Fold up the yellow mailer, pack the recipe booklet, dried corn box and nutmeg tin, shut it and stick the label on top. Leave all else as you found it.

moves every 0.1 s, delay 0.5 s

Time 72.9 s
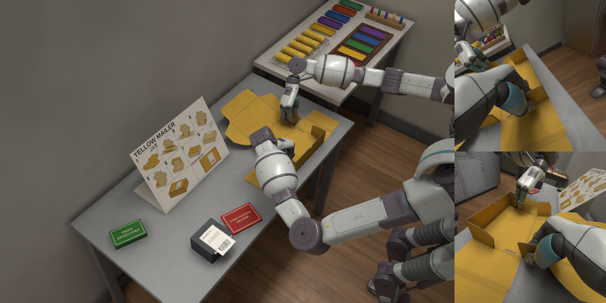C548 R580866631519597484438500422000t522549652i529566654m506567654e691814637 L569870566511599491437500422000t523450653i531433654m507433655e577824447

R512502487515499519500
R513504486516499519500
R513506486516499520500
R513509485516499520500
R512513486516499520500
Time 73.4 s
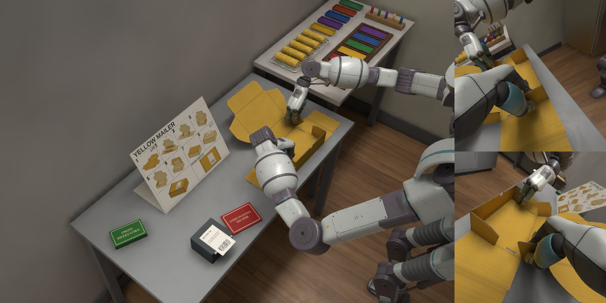C548 R583865628494600506437501422000t522549652i531566654m506566654e711816641 L569870566511599491437500422000t523450653i531433654m507433655e577824447

R510517487516499520500
R508519489516499518500m500494497
R505518491516498514500
R501517494516498510500
R498515496515498508500
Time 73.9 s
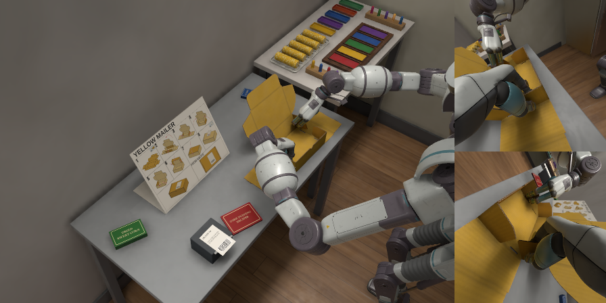C548 R588866624464588530437500422000t522549652i531566655m506565653e731816640 L569870566511599491437500422000t523450653i531434654m507433655e577824447

R498515498513499507500
R499514499511499507500
R499515500509499508500
R498515501507498507500
R498515501505499504500
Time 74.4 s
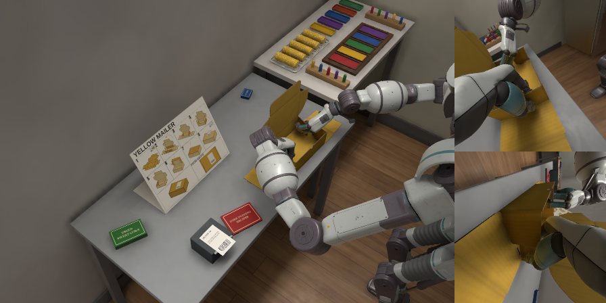C548 R590868621440561552437506422000t522548652i531567655m506563653e748824632 L569870565511599492437500422000t523450653i531434654m507433655e577824447

R498515502504499504500
hold
hold
hold
L498502501500500500500t499472488i498516493m500515492
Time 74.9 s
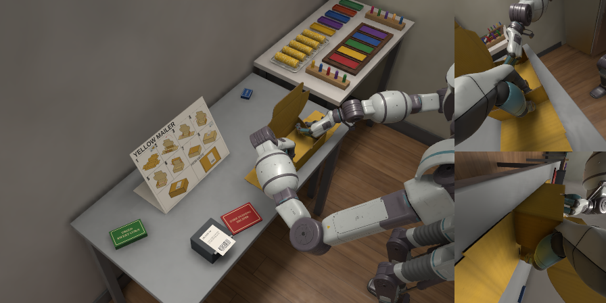C548 R590868620434548558437508423000t522548652i531567655m506563652e752830626 L569870565511599492437500422000t523450653i531434654m507433655e577824447

hold
hold
L499502502m502515491
L499502501500500500500
hold
hold
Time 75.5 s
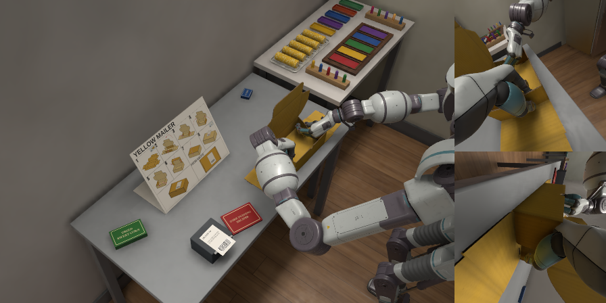C548 R590868620435548558437508423000t522548652i531567655m506563652e752830626 L569870565511599491437500422000t523450653i531434654m506433655e577824447

hold
R499514502 L498503502t499478492i498512495m501511494
R499513502 L498504502t500493498i499504499m500504498
L498504502500499501500t500501500i500499500m500499500
R498512502 L498501502t500499500i501500500m499500500
R498512502504499504500 L499490502t500500499i501500500m500500499
L498475502i501500500m500499500
L497454501504501502500t500501499i500498499m501497499
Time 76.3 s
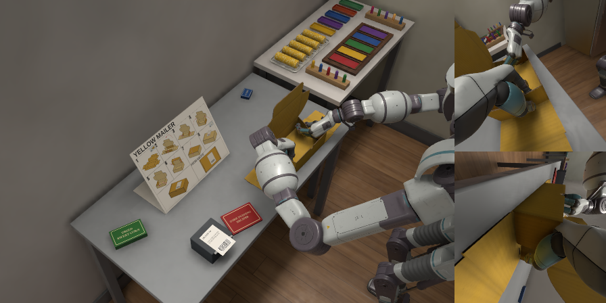C548 R590868620435548558437508423000t522548652i531567655m506563652e752830626 L569870565512599491437501422000t523451653i531433654m506433655e577825447

L495444499507501504500t499505500i500493500m501493500
L487456494512501503500t499510500i500488500m500490500
L477479487516500500500t499512500i499487500m500489500
L461498473521499495500i498492500
L447503462524498491500m500496500
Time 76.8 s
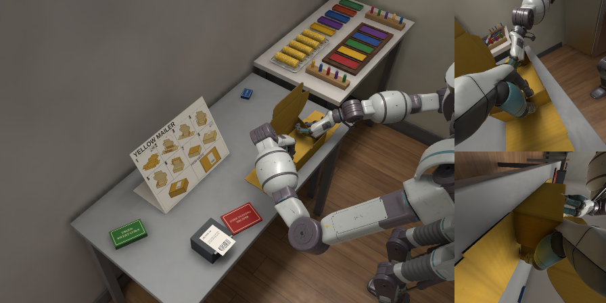C548 R590868620434548558437508423000t522548652i531567655m506563652e752830626 L569860566510599493437501422002t523454653i532431655m506431655e575822446

L445509455522499487500e515512462
L452515456517500486500
R499512503 L459528460511502485500
L466540466507503486500
L479541479503502490500
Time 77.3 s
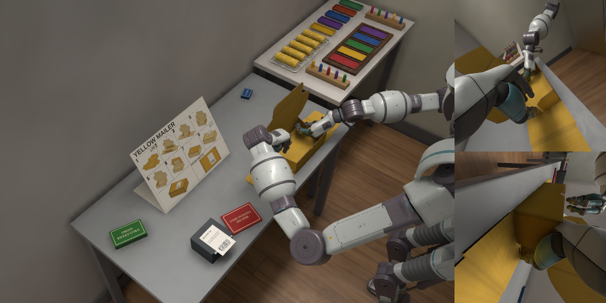C548 R590868620434548558437508422000t522548652i531567655m506563653e752830626 L555847557512597523438526426027t522466653i530418654m506419654e578823430

L491534492
L499527500
L501524502
L501520503
L500516503
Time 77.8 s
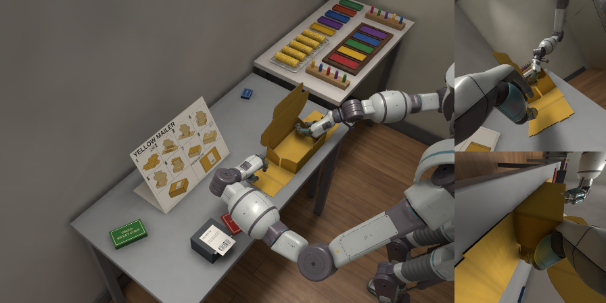C548 R590868620434548558437508422000t522548652i531567655m506563653e752830626 L537860538533584542446553435028t522466653i530418654m506418654e582828427

hold
L500504501
hold
hold
L501503503t500501501
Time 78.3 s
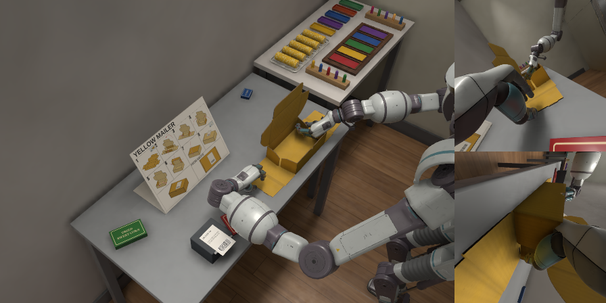C548 R590868620434548558437508422000t522548652i531567655m506563653e752830626 L537870539534585541446553435028t522466653i530418654m506418654e583830430

L504503506
L506503509t500502501e500500502
L506503510
L505502509
L506501508t499502501
L505495508
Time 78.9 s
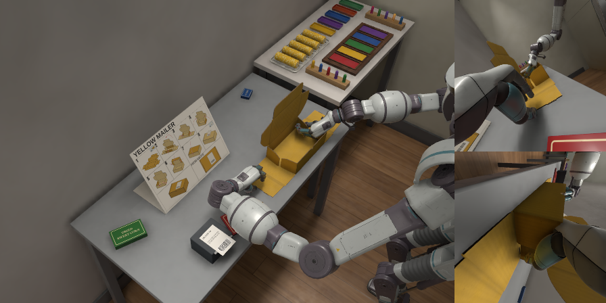C548 R590868620434548558437508422000t522548652i531567655m506563653e752830626 L538871539533585541446553434026t521464653i530418654m506418654e584831430

L505488507
L505480509t500494499
L507475511t500490498
L510475515t500487497
L514478519t501484497
